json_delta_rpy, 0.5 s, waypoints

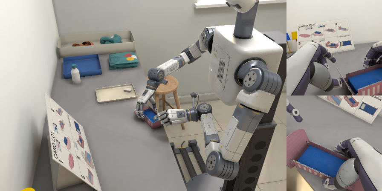R 404 -179 26, -13 35 -93, 91 41 3, 64, tips 16 5 124, 21 83 125, 4 84 125, -13 83 121, -27 89 109. L 368 -65 76, 66 -39 -65, -75 -31 -58, 28, tips 15 -17 125, 15 -76 126, 6 -43 74, -10 -40 66, -21 -39 59. Base. Camera 601 970 917, -12 -83 -55, -99 16 -2

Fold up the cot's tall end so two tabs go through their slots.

{"right": {"position": {"x": -0.6, "y": -0.4, "z": -0.3}, "rotation": {"roll": 0.0, "pitch": 0.3, "yaw": -0.5}, "grip": 0.52, "thumb": {"thumb_x": -1.3, "thumb_y": 3.8, "thumb_z": 0.7}, "index": {"index_x": 0.0, "index_y": -1.7, "index_z": 0.0}, "middle": {"middle_x": 0.1, "middle_y": 0.4, "middle_z": 0.0}, "ring": {"ring_x": -0.1, "ring_y": -0.5, "ring_z": 0.0}, "little": {"little_x": -0.5, "little_y": -0.7, "little_z": 0.4}}, "left": {"position": {"x": 4.7, "y": -10.7, "z": 4.7}, "rotation": {"roll": 0.0, "pitch": -0.7, "yaw": 0.7}, "thumb": {"thumb_x": 1.3, "thumb_y": -1.2, "thumb_z": -1.0}, "index": {"index_x": 0.0, "index_y": 0.4, "index_z": 0.0}, "middle": {"middle_x": 0.2, "middle_y": -0.1, "middle_z": 0.1}, "ring": {"ring_x": 0.0, "ring_y": 0.0, "ring_z": -0.9}, "little": {"little_x": 0.6, "little_y": 0.0, "little_z": -0.8}}, "base": {"forward": 0.0, "left": -0.1, "turn_left": 0.0}}
